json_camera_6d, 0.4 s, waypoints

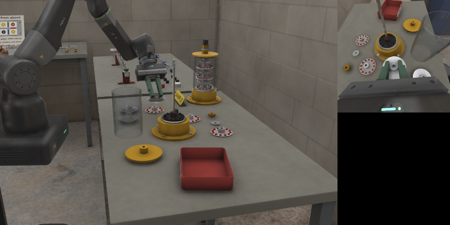R -46 -70 1282, 24 89 -39, -94 11 -31, 23. Base. Camera 475, 0 -94 -34
{"arm": {"position": [-0.046, -0.070, 1.282], "rotation": [0.233, -0.445, -0.865, -0.943, 0.113, -0.312], "gripper": 0.023}, "base": [0.000, 0.000, 0.000]}

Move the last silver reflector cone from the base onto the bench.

{"arm": {"position": [-0.049, -0.010, 1.309], "rotation": [0.234, -0.441, -0.866, -0.942, 0.117, -0.313], "gripper": 0.012}, "base": [0.000, 0.000, 0.000]}
